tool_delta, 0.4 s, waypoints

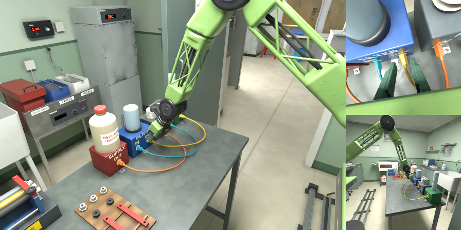R -111 599 843, -44 85 28, 57 2 82, 33. Base. Camera 662, -1 49 87, 100 2 0

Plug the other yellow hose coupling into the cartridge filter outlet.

R487500409500500500541 B500500500
